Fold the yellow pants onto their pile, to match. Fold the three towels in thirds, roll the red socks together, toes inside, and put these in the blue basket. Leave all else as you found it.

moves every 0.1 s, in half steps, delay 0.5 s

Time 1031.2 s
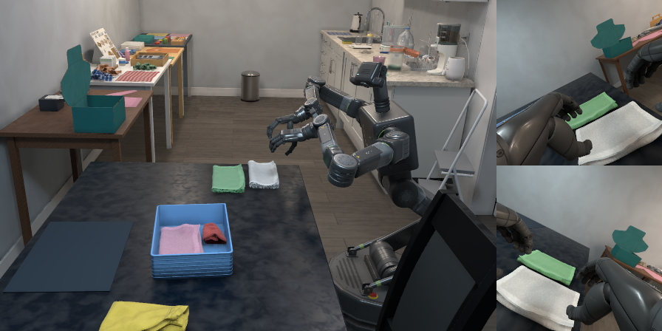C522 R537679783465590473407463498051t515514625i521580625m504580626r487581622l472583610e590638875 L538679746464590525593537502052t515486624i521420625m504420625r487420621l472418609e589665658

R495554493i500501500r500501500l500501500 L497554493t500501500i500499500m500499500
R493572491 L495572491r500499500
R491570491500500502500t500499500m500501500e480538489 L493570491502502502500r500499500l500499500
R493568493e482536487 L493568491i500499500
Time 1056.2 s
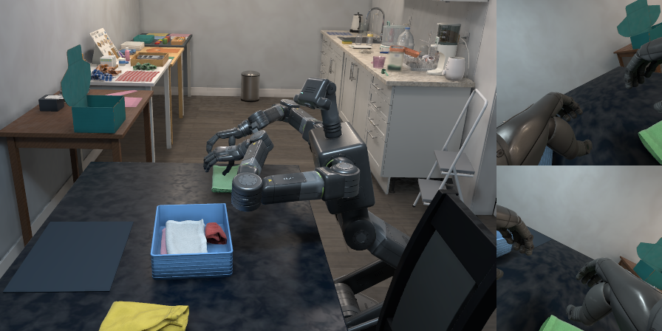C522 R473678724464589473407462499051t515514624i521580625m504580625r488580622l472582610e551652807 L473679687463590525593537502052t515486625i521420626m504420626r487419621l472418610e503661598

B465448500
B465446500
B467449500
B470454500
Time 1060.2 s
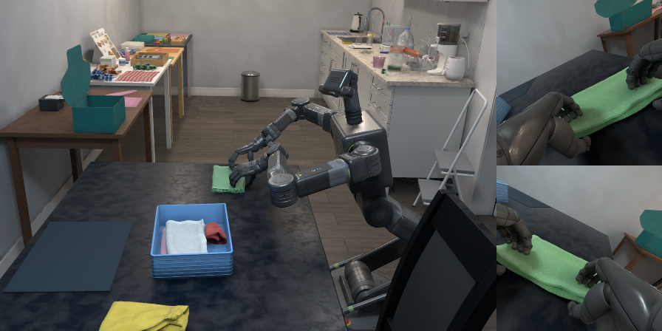C522 R495712768481594473402479495041t515521624i521576625m504578625r488577622l472579609e571660849 L497712730478594525598521504041t515479624i521425625m504423625r487423621l473422610e534678640

R498500498500500514500t500503500i500495500m500495500r500495500l500495500 L498500498500500514500t500497500i500505500m500505500r500505500l500505500
R498498498499500516500t500503500m500495500 L500498498501500516500t500497500i500505500m500505500r500505500l500505500
R500500498499500518500t500503500i500495500m500495500r500495500l501496500 L498500498499500516500t500497500i500505500m500505500r500505500l500505500
R500500498499500518500t499503500m500495500r500496500 L498500498499500516500t499497500i500504500m500505500r500504500l500505500
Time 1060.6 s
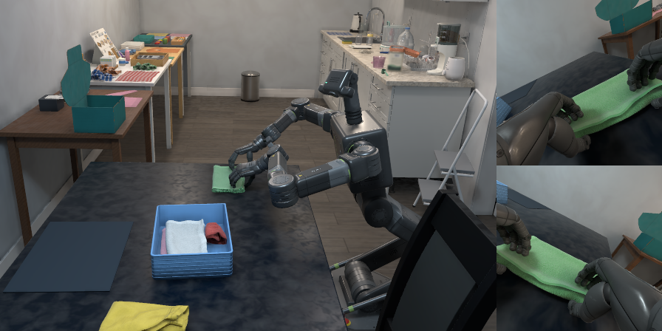C522 R494712768477594473403475495033t515523624i521570625m504572625r488571622l472572609e571661848 L496712730475593525597525505035t515478624i521429625m504427625r487428622l473425609e535678639

R500500498499500516500t499503500i500495500m500494500r500495500l500495500 L498500498499500518500t499494500i500505500m500505500r500505500l500505500e500502502
R498500500499500516500t499503500m500495500r500496500 L500500498499500518500t499496500i500504500m500505500r500504500l500505500
R498500500499500516500t500504500i500495500m500494499r500495500l500495500 L500500500499500516500t500495500i500505500m500506500r500505500l500505500
R498500498499500516500 L500500500500500514500m500506500
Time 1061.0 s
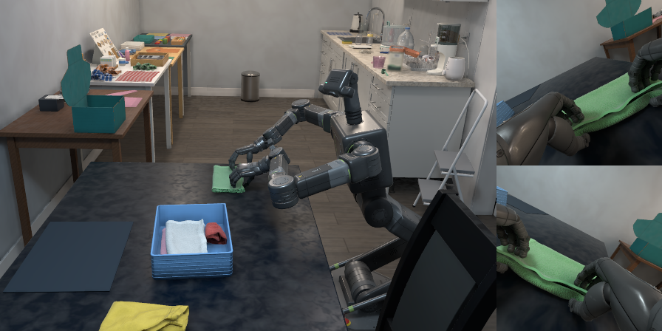C522 R493712768469591473406467495025t516526624i521565625m504567625r488566622l472567609e572663849 L495712730467591524594533504027t516475624i521435625m504432625r487434622l472431609e535680640

R500500498500502514500t499504501i500495500m500494500r500495500l500495500 L502500498500500514500t500496500i500505500m500506499r500506500l500505500
R502500498500502512500t499504500i500494500m500495500r500494500l500495500 L502500498500500512500t500496500i500506500m500507499r500506500l500506500
R502500498498500512500t499505500i500493500m500494500r500494500l500495500 L502500498500500512500t500495500i500506500m500507499r500506500
Rt499502500i500492499m500492499r500493499l500495500 Lt500494500i500508499m500507499r501507499l500506500
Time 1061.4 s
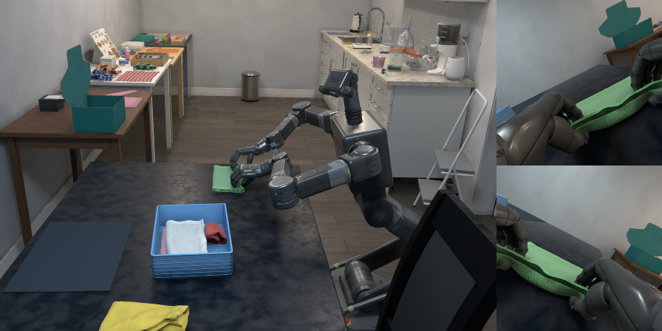C522 R493712768459587472410456495016t515530624i521560626m504561626r488561622l472562609e574666850 L494712730456587524589545504016t515470624i521440625m504438626r487439622l472437609e535680640

Ri500491497r500493499l500495500 Lt500498499i500509498m501507499r501507499l500506500
Ri499494498m500491498r500494499l500495500 Lm501508499
Rt500515496i499491497m501494497 Lt500491498i499507498m501504498
Rt502525492i498487495m501492495 Lt501480494i498510496m500505496
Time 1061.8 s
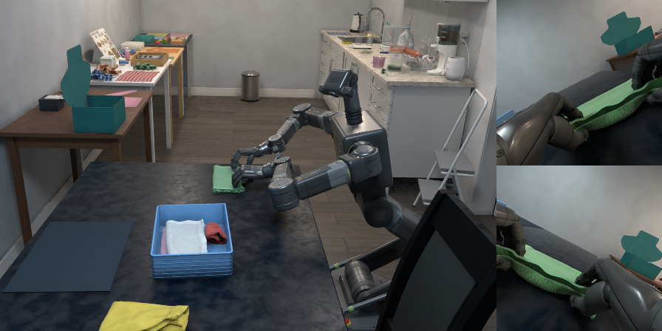C522 R492712768450582472415447496010t516532625i521557626m504557627r487556622l472557609e575668850 L494712730448582523585553504010t515468625i521444626m504443626r487444622l472443609e535682640

Rt503533487i498483493m501490494r501497499 Lt502470490i498514494m500507495
Lt502468488i498517493m501509495r501504498
Rr501494497
hold
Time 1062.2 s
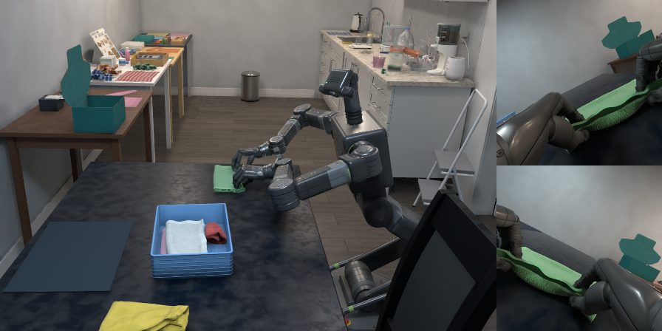C522 R492712768448580471417444496007t515530626i522551626m503553628r487550623l472550609e575669850 L494712730445580523583556504007t516470625i522449626m504447627r487450622l472450610e536683640

Lt502469488m500510495
hold
Lm500511495
Ri498482492 Lt502469487i494516493
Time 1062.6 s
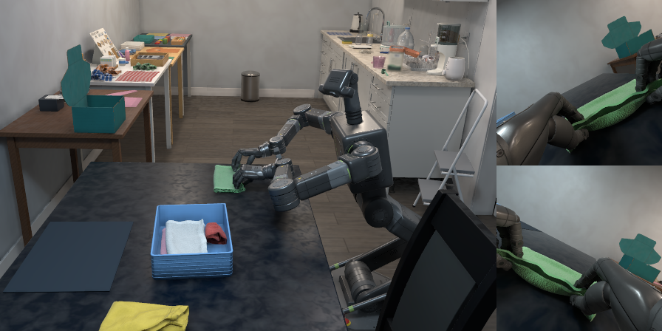C522 R492712768448580471417444496005t515532625i521551626m503553627r487550623l472549609e575669850 L494712730445580523583556504004t516466625i522448626m503447626r488450622l472451609e536683640

R500500500 L500498498
R498490500 L498490500
R494480499e494484499 L494480499i496518492
R492472499 L492470499500498498500
R492468497502500498500t502523492i498486494m502491496r501498500 L492466497t502476491i497514494m501508496r500501499
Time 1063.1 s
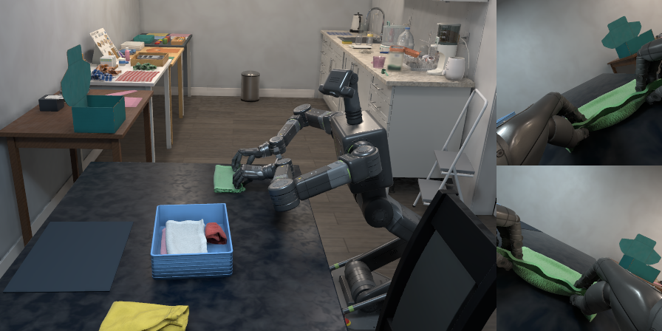C522 R492712767448580471417444496005t515533625i521552626m503553627r487549622l472549609e575669850 L494712730445580523583556504003t516466625i525449626m503447626r488451622l472451609e536683640

R494468497t501517495i499489496m502493497r501500500 L492468499t501483495i498511496m501507497r499500500e494478499
R492466497 L490468498502500498500e494476499
R486464498500502498500 L486464498501500496500
R480460497501502496500 L480460497501500496500
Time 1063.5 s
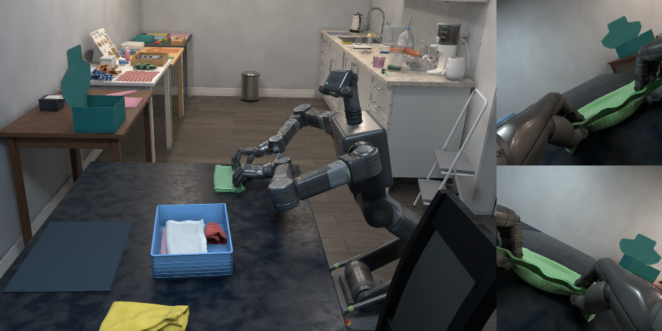C522 R491710768448580471417445496005t515533625i522552626m503553627r487546621l472549609e575668850 L493711730445580523583555504003t515466625i522448626m503447626r488453621l472451609e535682640

R477458494501500496500 L476458496501500496500
R475458494501500496500 L474458496501500496500
R477458494499500496500 L476458496501500494500
R476454496501500494500 L476454496e496468499
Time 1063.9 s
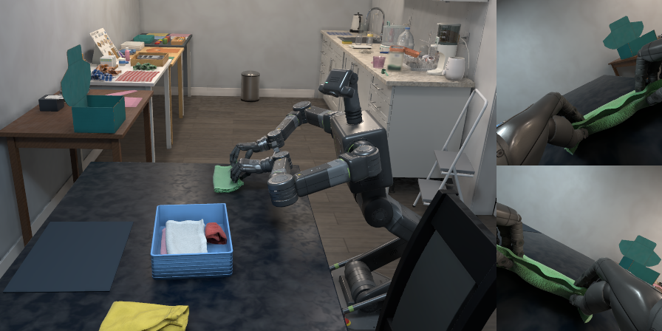C522 R490705767449581472416446495006t516532625i523552626m504553627r488546621l472549609e574665850 L491704730446581523584555504004t515466626i522448626m503447627r487453621l472451609e534678640

R475446492501500494500 L475448494501500496500e496462497
R473436490501500496500 L475438490501500496500e497458495
R476432488501500496500 L474432488501500494500
R477432482501500496500 L477434482
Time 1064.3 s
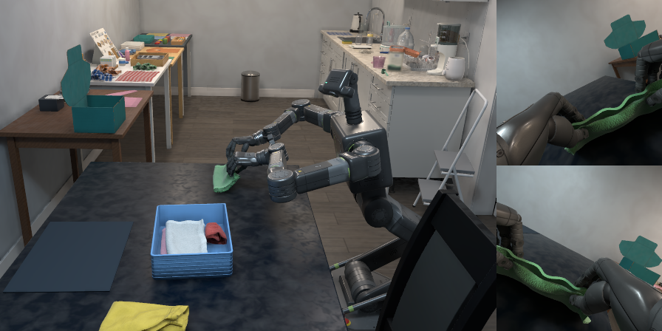C522 R485697767451583472415448496006t516532626i523551626m505553627r488547621l472549609e571662848 L487697730449583523586552505004t515467626i523448626m503447627r487453621l472451609e533673640

R484440461e462464472 L486440461500500498500
R494452438e453466464 L496452437
R500454423500500500500 L500454423500500498500
R502456423 L500456423
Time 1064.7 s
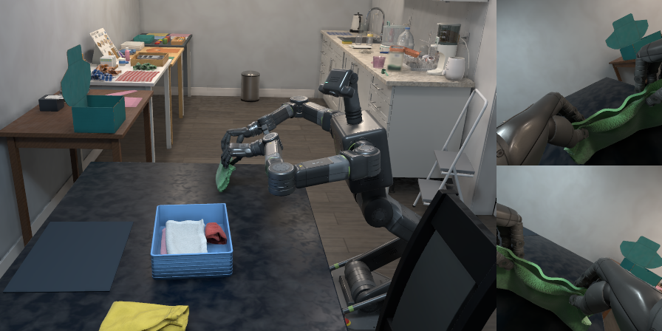C522 R480687766454585472413451496006t516532626i523551626m505553627r488547621l472549609e567656846 L481687729452584524587549505004t515467626i523449626m503447627r487453621l472451609e533666639

R500454425500500500500 L500454427e532478440
R500456427500500498500 L500456427e534480443
R500454425 L502456425e538480443
R500458425 L500458425500500498500e537484445
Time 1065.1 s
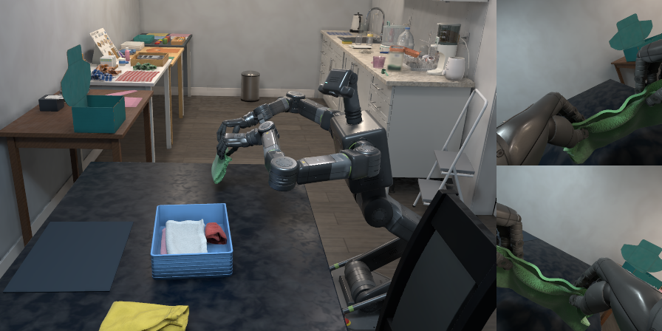C522 R476676759456585472412453496006t516532626i523551626m505553627r488547621l472549609e560649841 L478675722453585524588547505004t515467626i523449626m503448627r487453621l472451609e534660634

R500456425 L500454425
R501460431 L501460431
R501472458500500500500 L501472458
hold
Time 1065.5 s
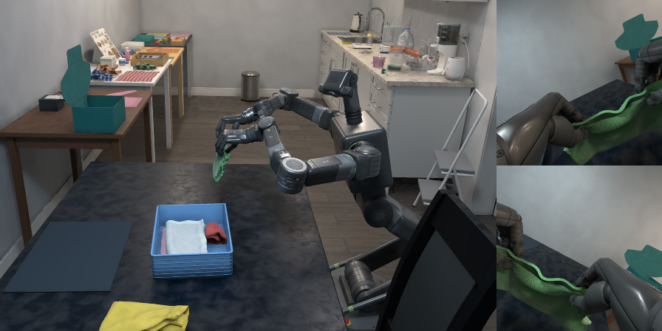C522 R476667744457586473411454496006t516532626i523551626m505553627r488547621l472549609e550643831 L478667707454586524589546505004t515467626i523449626m503448627r487453621l472451609e541656621

L502498502
hold
hold
hold
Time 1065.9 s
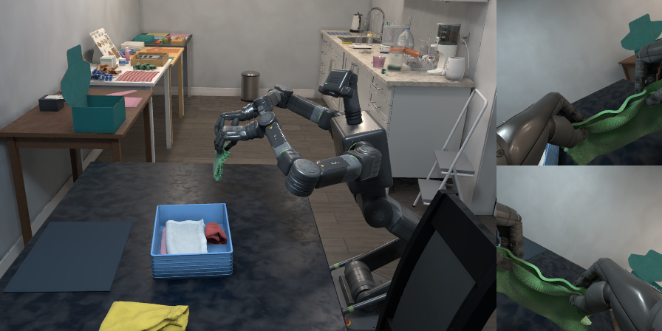C522 R475659729457586473411454496006t516532626i523551626m505553627r488547621l472549609e542638819 L477659692455586524589545505004t515467626i523449626m503448627r487453621l472451609e548653611

hold
hold
hold
hold
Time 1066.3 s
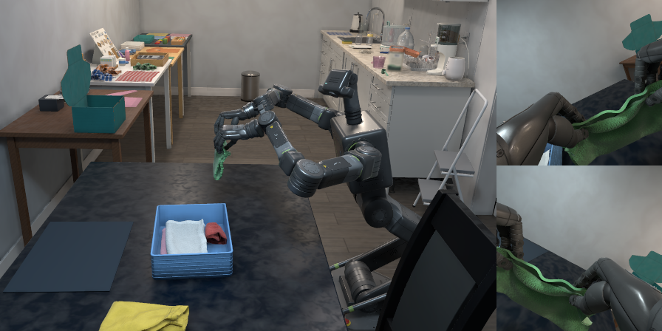C522 R475658727457586473411455496006t516532626i523551626m505553627r488547621l472549609e541637817 L477658690455586524589545505004t515467626i523449626m503448627r487453621l472451609e549653610

hold
hold
hold
B502503500
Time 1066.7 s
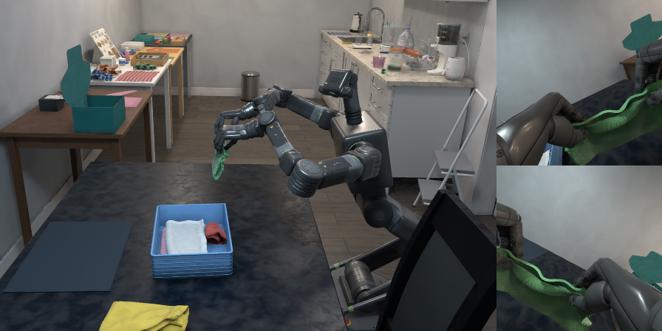C522 R475658727457586473411455496006t516532626i523551626m505553627r488547621l472549609e541637817 L477658690455586524589545505004t515467626i523449626m503448627r487453621l472451609e549653610

B508512500
B517524499
B525536499
B530545499
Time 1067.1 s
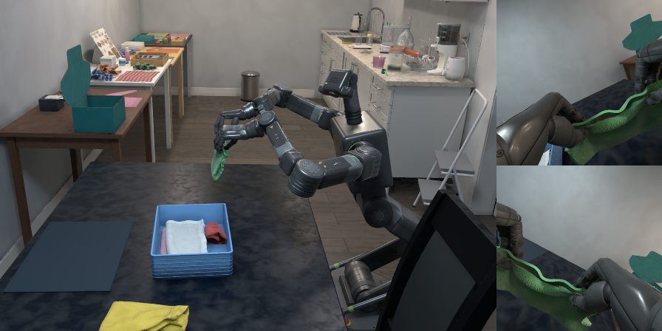C522 R475658727457586473411455496006t516532626i523551626m505553627r488547621l472549609e541637817 L477658690455586524589545505004t515467626i523449626m503448627r487453621l472451609e549653610

B534551499
B536553499
B535552499
B532547499
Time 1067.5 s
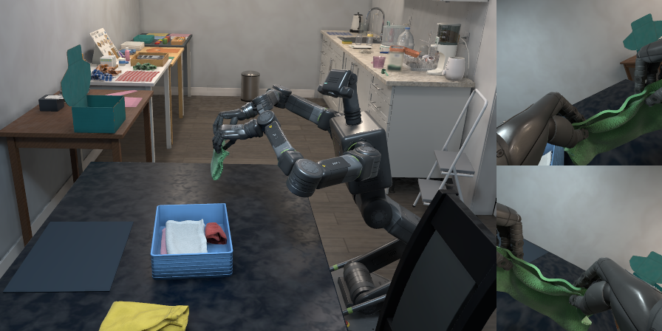C522 R473657724457586472411454496006t516532626i523551626m505553627r488547621l472549609e538637813 L475657687455586524589546504004t515467626i523449626m503448627r487453621l472451609e546653605

B527539499
B521530499
B513519499
hold
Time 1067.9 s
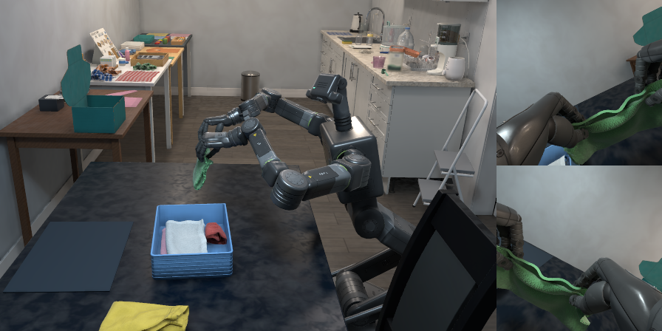C522 R459658703457586473411455496006t516532626i523551626m505553627r488547621l472549609e525637793 L461658665455586524589545505004t515467626i523449626m503448627r487453621l472451609e533653585

hold
R505496505
hold
hold
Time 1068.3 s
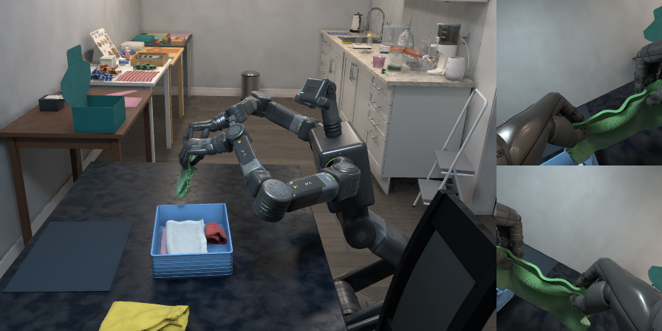C522 R447658685457586473411455496006t516532626i523551626m505553627r488547621l472549609e514637776 L449658648455586525589545504004t515467626i523449626m503448627r487453621l472451609e521653568

hold
hold
hold
hold
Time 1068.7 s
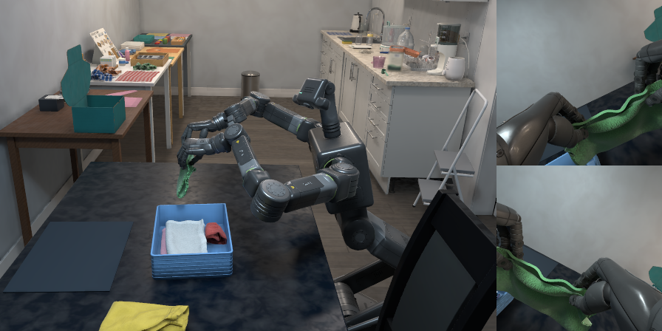C522 R447657685457586473411454496006t516532626i523551626m505553627r488547621l472549609e514637775 L449657648455586524589546504004t515467626i523449626m503448627r487453621l472451609e520653567

R502498500 L502498500
hold
hold
hold
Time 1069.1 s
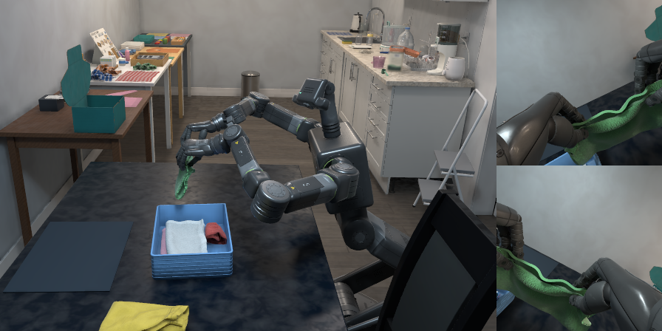C522 R446658684457586473411455496006t516532626i523551626m505553627r488547621l472549609e513637774 L448658647455586524589545504004t515467626i523449626m503448627r487453621l472451609e520653566

hold
hold
hold
hold
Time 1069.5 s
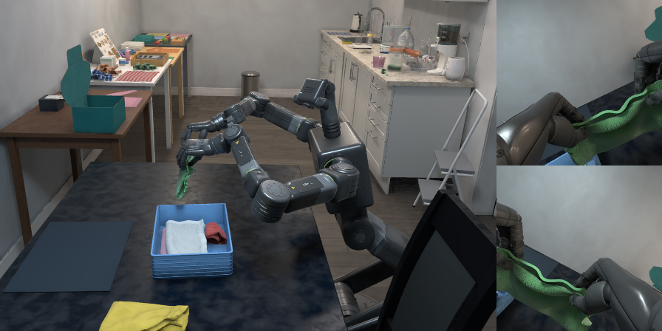C522 R447658684457586473411455496006t516532626i523551626m505553627r488547621l472549609e513637774 L448658647455586524589545504004t515467626i523449626m503448627r487453621l472451609e520653566

hold
hold
hold
hold
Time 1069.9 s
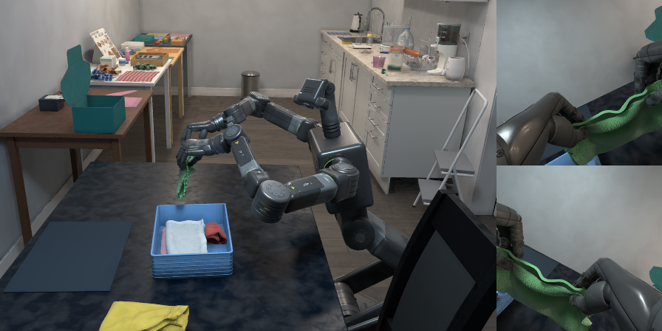C522 R447658684457586473411455496006t516532626i523551626m505553627r488547621l472549609e513637774 L448658647455586524589545504004t515467626i523449626m503448627r487453621l472451609e520653566

R500498462 L502498462
R498498423500498500500 L500498423500498500500
R497498396500496500500t500520494i497489496m500493496e460490412 L499498396500496500500t501480494
R496496398t500519494i497490496e467490416 L500498399t501481494
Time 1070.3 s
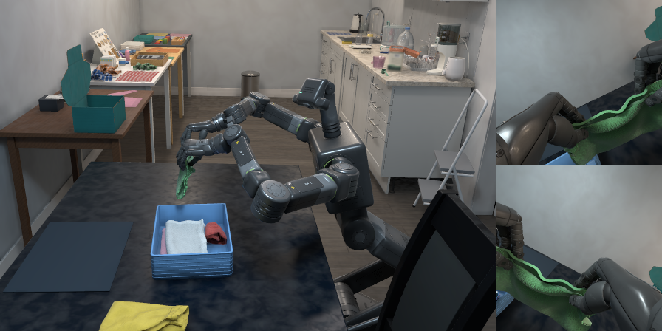C522 R447658684457586473411455496006t516532626i523551626m505553627r488547621l472549609e513637774 L448658647455586524589545504004t515467626i523449626m503448627r487453621l472451609e520653566

R496496400500498502500e472490412 L502496401500498500500
R498498402500496502500m500493497e476492409 L502496403
R497500404 L499498405500496500500
R496496402498498500500 L498496402
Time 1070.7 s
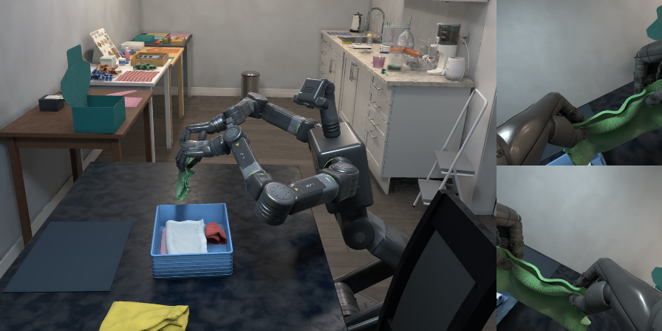C522 R446658677457586473411455496006t516532626i523551626m505553627r488547621l472549609e510636768 L448658640455586524589545505004t515467626i523449626m503448627r487453621l472451609e524654562

R496498402498498500500 L500498403498496502500
R497496404498496502500e495502404 L502498403
R497498404t502522494i499489496e503498405 L501498405
R497498408t502524492i499488495m501492496 L501498407500498500500e548498481
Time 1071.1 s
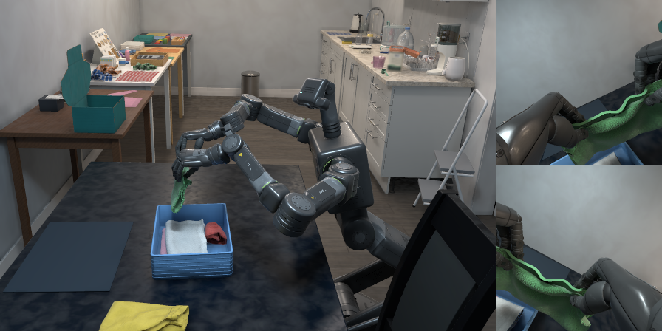C522 R445658657458586472411455494005t515531626i521550626m504553627r488546621l472549609e504634750 L448658620455586523589545506004t515467626i523449626m503448627r487453621l472451609e537656551

R496512424500498500500t502527491i499486495m501491496 L498512425
R494526448t502529489i499484493m501491495 L494524448
R488550476t503531488i498482493m501490495r500499499 L486550475
R481562493t502524492i499487495m501492496 L479560491
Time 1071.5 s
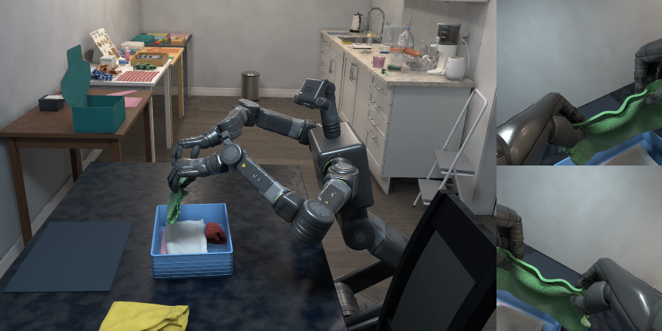C522 R444658636459586471411455492005t515531626i521550626m503553627r488546621l472549609e502635731 L447658600454586522589545508004t515467626i523449626m503448627r487453621l472451609e549657545

R478552500t501518495i499490497m501493497r499500500 L478554500
R480538501t500519494r500501500 L482538501
R482526499 L484526501
R484526501 L484524499
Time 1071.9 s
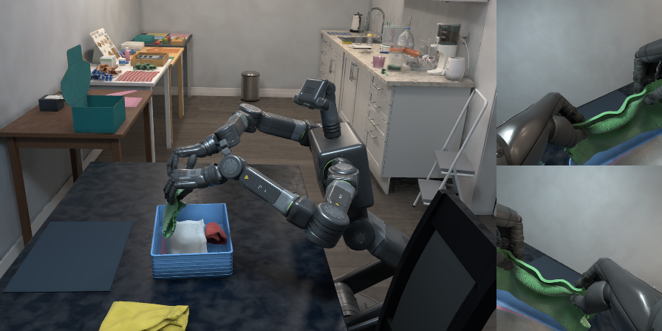C522 R443661620459586470411455491005t515532626i521551626m504553627r488546621l472549609e503636715 L447661584454586522589545509004t515467626i523449626m503448627r487453621l472451609e557658542

R489526502e497532493 L488526500
R497526504e495534493 L495526503
R502514502 L501516504
L504504503
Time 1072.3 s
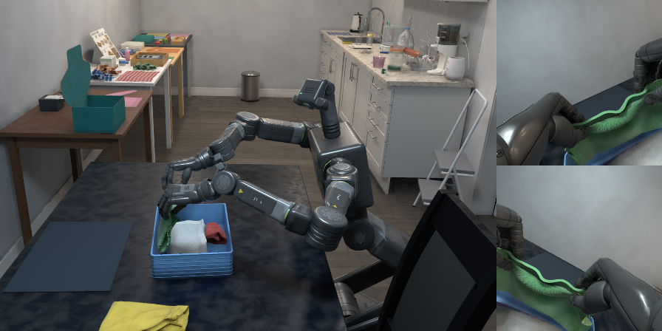C522 R438672619459586470411455491005t516532626i522550626m504553627r487547621l472549609e502643713 L442672582454586521589545509004t515467626i523449626m503448627r487453621l472451609e556660542

hold
R504498503
hold
hold
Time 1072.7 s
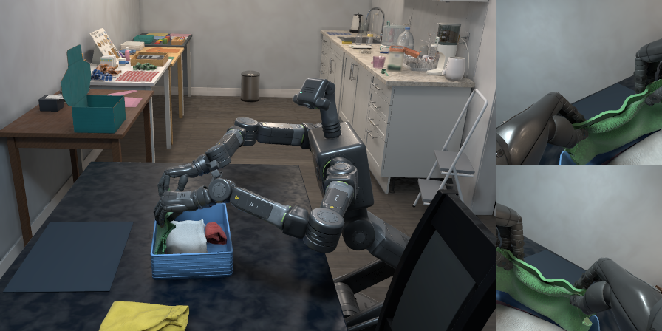C522 R436678619459586470411455491005t515532626i522550626m504553627r488548621l472549609e501648712 L439678582454586521589545509004t515467626i523449626m503448627r487453621l472451609e555662543

hold
R501496504 L501496504
hold
hold
